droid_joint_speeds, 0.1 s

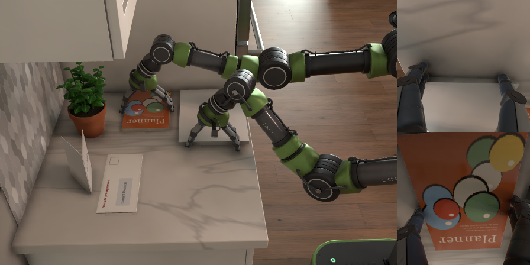R joints 6 74 31 6 -66 171, 861 -295 11, 0 0 -100, -100 -4 0, 126, tips 0 -80 142, 12 85 140, -12 84 140. L joints -32 49 85 -14 -96 -158, 645 -104 16, -1 -7 -100, 100 -8 0, 126, tips 0 75 146, 12 -74 147, -12 -74 146. Torso joints 416. Camera 698 910 913, -1 -77 -64, -100 2 -1

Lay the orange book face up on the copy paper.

[0.01, 0.05, -0.09, 0.04, 0.03, -0.05, 0.00, 0.000, 0.000, 0.000, 0.000, 0.000, 0.000, 0.000, 0.000, 0.000, 0.09, 0.08, 0.13, 0.05, -0.18, -0.11, 0.00, 0.000, 0.000, 0.000, 0.000, 0.000, 0.000, 0.000, 0.000, 0.000, 0.000]
